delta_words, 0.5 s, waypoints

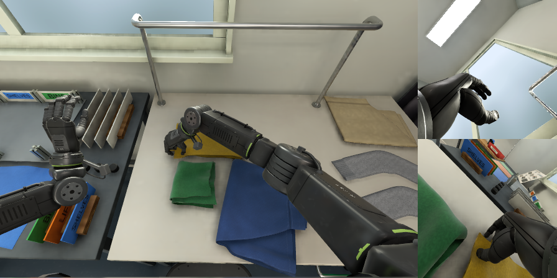R -118 598 386, 4 100 0, -100 4 -4, 15, tips 12 19 105, 13 58 105, 5 36 63, -8 34 56, -18 33 50. L -321 331 352, 0 -3 100, 0 100 3, 32, tips 13 -17 104, 18 -62 106, 4 -62 106, -10 -62 102, -23 -64 92. Base. Head 0 53. Camera 1392, 0 80 60, 100 0 0

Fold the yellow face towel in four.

R right 8 down 2 tipright 3 close 13t500508500i500490500m500500500r500500500l500500500 L right 0 close 1t500500500i499501500m500500500r500500500l500500500 B500500500
